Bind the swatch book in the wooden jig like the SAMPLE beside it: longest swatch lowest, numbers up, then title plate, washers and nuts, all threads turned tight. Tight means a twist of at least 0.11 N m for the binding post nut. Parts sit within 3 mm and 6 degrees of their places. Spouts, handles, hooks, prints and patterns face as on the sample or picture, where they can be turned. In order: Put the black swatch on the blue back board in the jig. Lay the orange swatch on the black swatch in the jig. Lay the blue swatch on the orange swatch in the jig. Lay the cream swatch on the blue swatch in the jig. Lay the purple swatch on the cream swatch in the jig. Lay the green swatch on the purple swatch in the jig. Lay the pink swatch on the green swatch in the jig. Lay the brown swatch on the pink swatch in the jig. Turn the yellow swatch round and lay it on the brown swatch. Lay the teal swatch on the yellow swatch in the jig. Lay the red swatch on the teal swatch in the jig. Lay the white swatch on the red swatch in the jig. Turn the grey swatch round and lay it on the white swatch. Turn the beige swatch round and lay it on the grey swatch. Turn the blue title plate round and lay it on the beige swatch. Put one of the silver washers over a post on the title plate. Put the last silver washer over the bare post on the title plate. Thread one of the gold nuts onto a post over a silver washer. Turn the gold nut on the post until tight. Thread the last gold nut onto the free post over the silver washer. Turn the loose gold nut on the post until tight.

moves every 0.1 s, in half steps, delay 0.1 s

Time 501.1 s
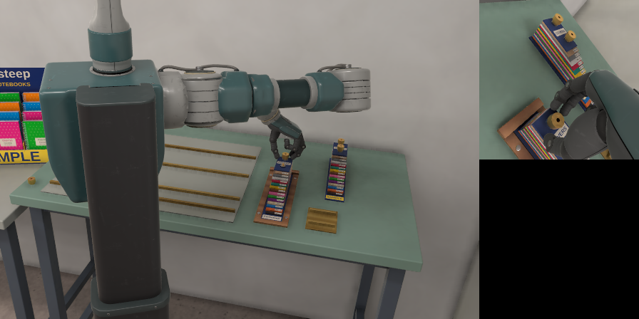C529 R540673578500600500598500518031t514524624i524570626m506570625r490541563l478540557e563596512

Rr500500502
hold
Rr500499501l501500501
hold
Rr500499501
R500498496l500499501
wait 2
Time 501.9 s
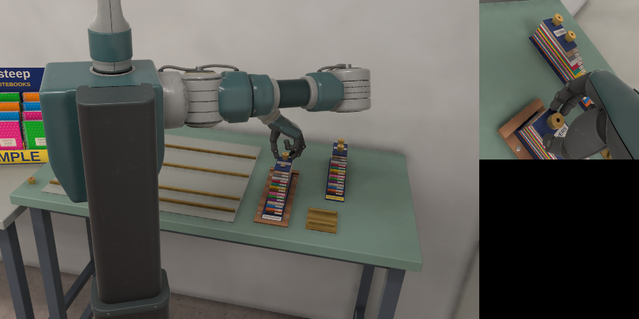C529 R540673578500600500598500518031t515524625i524570626m506570625r490540566l479539560e563595511

hold
R499482497
R494466498
R472460494500494500500
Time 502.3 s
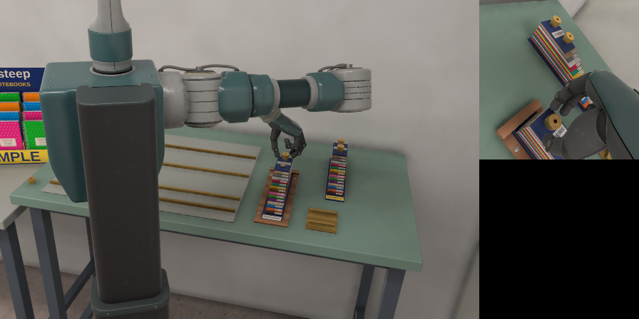C529 R540669578500600500598500518031t515524625i524570626m506570625r490540566l478539560e564595511

R443466491500486500500
R415480490500480500500e491500531
R398494489500478500500e484500548
R392500488500476500500
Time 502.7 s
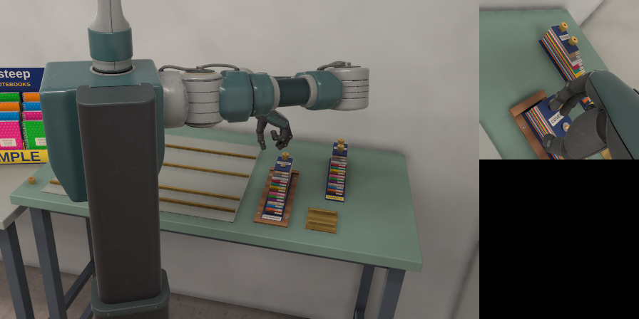C529 R524665576500600500595500531031t515524625i524570626m506570625r490540566l478539560e561595517

R393500486500476500500
R393500485500476500500
R393500486500476500500
R391500486500476500500
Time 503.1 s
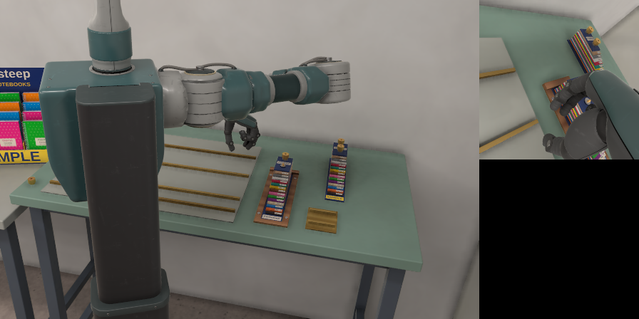C529 R501665573500600500588500547031t515524625i524570626m506570625r490540566l478539560e553598531

R391500486500476500500e441510572
R393500486500476500500e432510571
R393500486500474500500e424502570
R391500486499474502500e415480570
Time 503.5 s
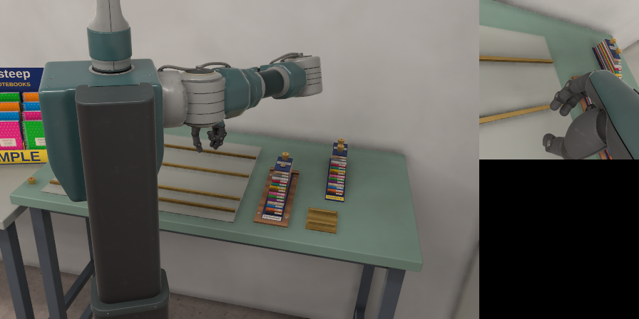C529 R477665570500600500578500563031t515524625i524570626m506570625r490540566l478539560e537600548

R390500487499476502500e405458570
R391500486500476500500e394452565
R393498486500476500500e391456551
R393498486500476500500e387456541
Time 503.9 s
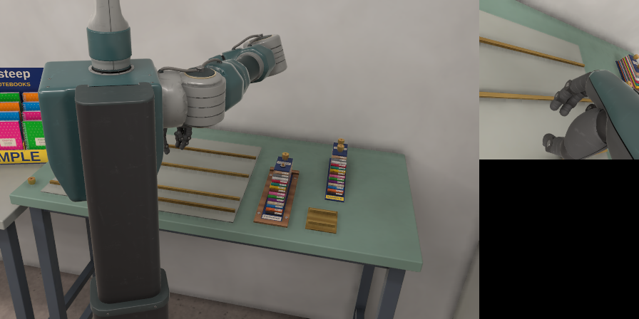C529 R453665568500600500565500576031t515524625i524570626m506570625r490540566l478539560e513591562

R393500486500476500500e395470531
R393500486500476500500
R393500486499476502500
R393500485499474502500
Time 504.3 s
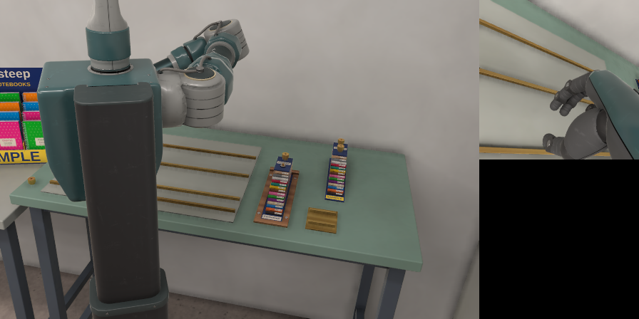C529 R430666565500600500550500587031t515524625i524570626m506570625r490540566l478539560e490588567

R393500485500474500500
R391500486500476500500
R391500486500476500500
R393500486500476500500
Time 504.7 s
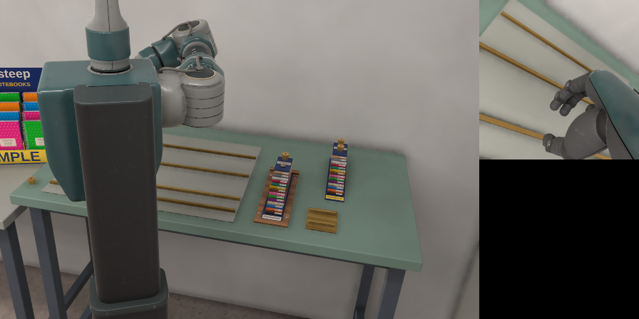C529 R407666562501600500533500595031t515524625i524570626m506570625r490540566l478539560e470589566

R394500487501476503500
R393502486501476503500e431524483
R393506485500476500500
R399522487500480500500e443582475
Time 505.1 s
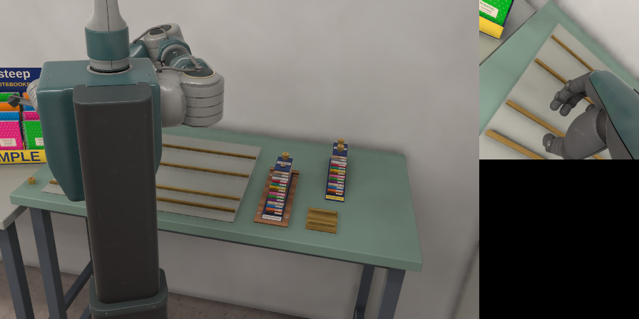C529 R380667559501600500513500599031t515524625i524570626m506570625r490540566l478539560e454592562

R404540489501484503500e450612470
R417556490501488503500e454612461
R428556491502490501500e459598454
R449548491e468576458
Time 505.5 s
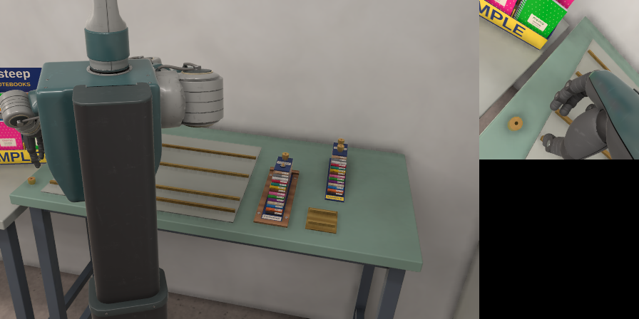C529 R364677557501600499505500600031t515524625i524570626m506570625r490540566l478539560e443615554

R467534495502496501500
R484516497501498503500
hold
hold
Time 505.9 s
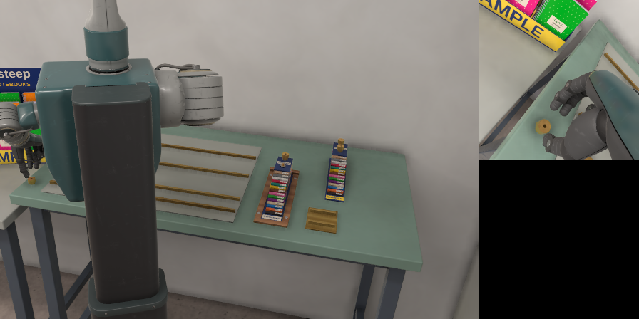C529 R359681556500600500503500600031t515524625i524570626m506570625r490540566l478539560e439620550

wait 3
R503500499
hold
R503500499
hold
R501500498
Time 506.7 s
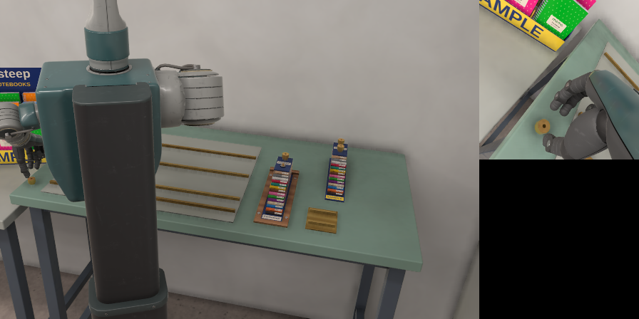C529 R360681556500600500503500600031t515524625i524570626m506570625r490540566l478539560e440620550

R501502498
R501510498e500514496
R499520497e500526489
R499524497e503528488
R499524497e500524489
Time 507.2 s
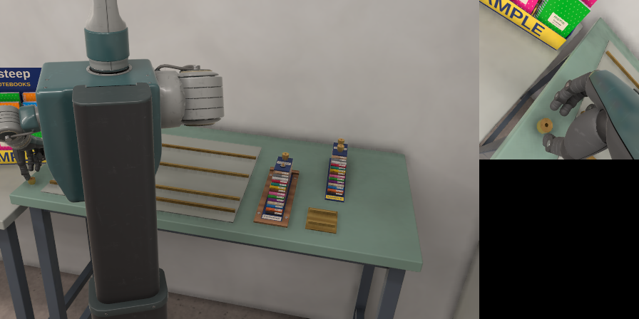C529 R360684556500600500503500600031t515524625i524570626m506570625r490540566l478539560e440624548

R501522498
R501518498
R501510498
hold
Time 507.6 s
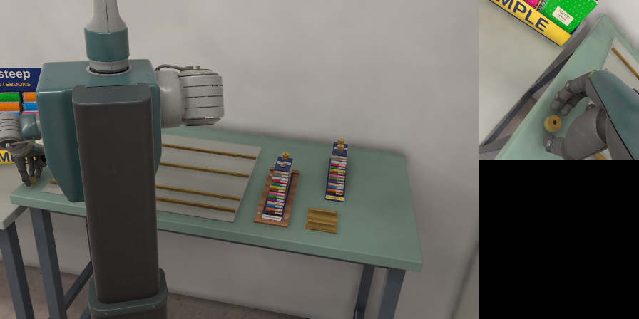C529 R359689556500600500503500600031t515524625i524570626m506570625r490540566l478539560e440626547

hold
Rt500504500i500496500m500498501
Rt500506500i500494500m500496501
Ri500494500m500495500
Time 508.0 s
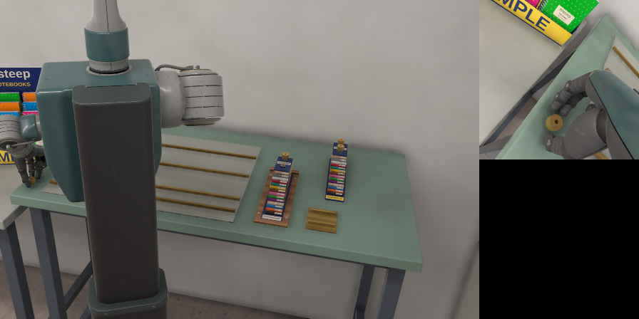C529 R359689556500600500503500600026t515527625i524566626m506569626r490540566l478539560e440626547

Rt500505500i500494500m500494500
Rt500505500i500494500m500494500
Rt500505500i500494500m500495500
Rt500500499i500498500m500494500
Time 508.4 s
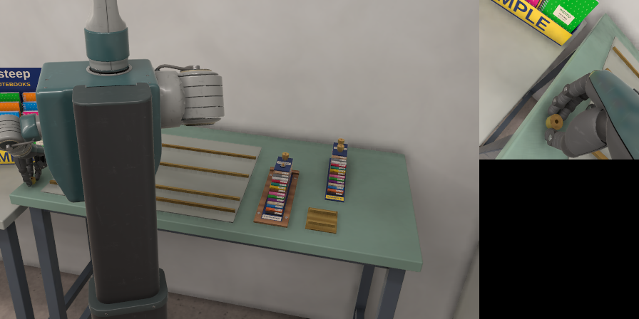C529 R359689556500600500503500600015t515531625i524560626m506562626r490540566l478539560e440626547

Rt500500499i499499499m500494499
Rt501506499i499495499m500499499l501500499
Rt501513497i499494498m500499498r500500498l501501498
Rr500500497l501500497
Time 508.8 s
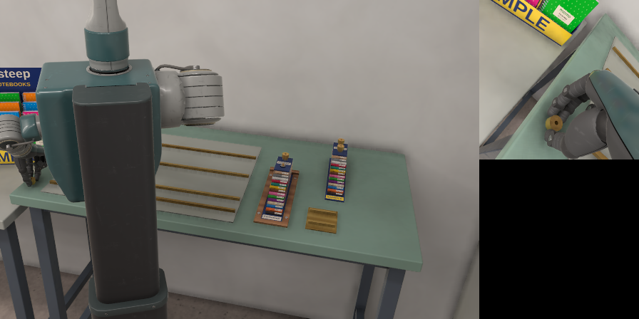C529 R359689556500600500503500600013t515531625i524559626m506560625r490540565l479539559e440626547

Ri499494498m500497498r500500497l501500497
Rm500496498r500500497
Rr500500497l501500497
hold
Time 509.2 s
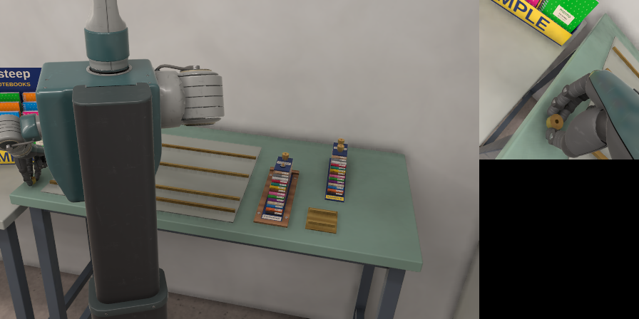C529 R359689556500600500503500600013t514532624i525559626m506560625r490540561l479539555e440626547

R503498497i498493498r500500497l500500498
R513486499l500500498
R524472500500502500500t502511497m500495499r500501497l500501498
R539458501500504500500
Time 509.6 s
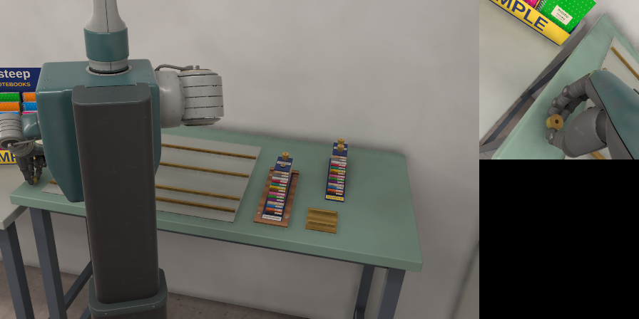C529 R363685556500600500504500600013t514532624i524559626m507560625r490540558l479540552e442625549

R548446501500504500500l500501499
R554440501500504500500t502512497i499492498m499495498r500501499l500501499e544482530
R555440500500504500500t502513496i499492497e543480527
R556442500501504498500r500501499l500501499e543462532
